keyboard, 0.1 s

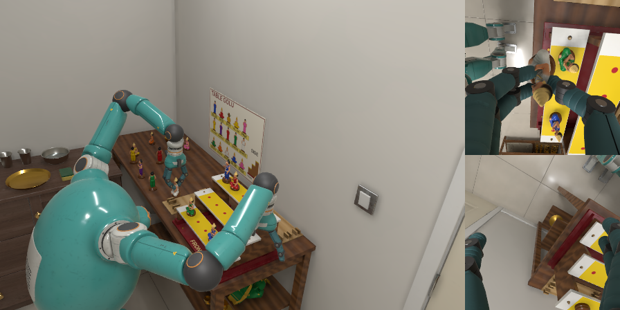R 126 768 878, 1 100 1, -90 1 45, 126, tips 0 -75 145, 12 75 146, -12 74 146. L -193 812 1307, 1 100 1, 84 -1 55, 10, tips 0 12 145, 12 -14 146, -12 -15 147. Base. Camera 1907, 2 45 89, 100 -5 0

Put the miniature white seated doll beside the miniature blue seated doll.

L> d12 f6 s19 q2 x10
